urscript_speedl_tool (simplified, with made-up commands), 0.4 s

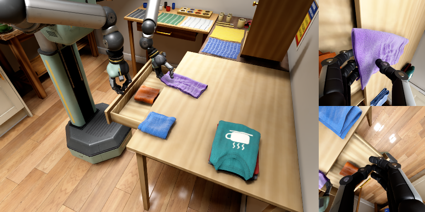R -171 566 694, -1 100 1, -92 0 -38, 0, tips 0 -8 144, 23 3 146, 0 6 148, -23 2 146. L 62 681 946, 56 77 -31, 68 -64 -36, 29, tips 0 18 145, 23 -43 147, 0 -29 147, -23 -20 147. Base. Camera 1508, 0 70 72, 100 -1 0

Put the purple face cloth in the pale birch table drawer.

right: speedl(in_tool([0.000, 0.000, 0.000, 0.00, 0.00, 0.00]), a=5)
right: rq_move(255)
right: set_thumb([0.000, 0.000, 0.000])
right: set_index([0.000, 0.000, 0.000])
right: set_middle([0.000, 0.000, 0.000])
right: set_ring([0.000, 0.000, 0.000])
left: speedl(in_tool([-0.002, -0.013, -0.007, 0.00, 0.00, 0.00]), a=5)
left: rq_move(218)
left: set_thumb([0.000, -0.010, 0.000])
left: set_index([0.000, 0.015, 0.000])
left: set_middle([0.000, 0.007, 0.000])
left: set_ring([0.000, 0.016, -0.001])
set_base([0.000, 0.000, 0.000])
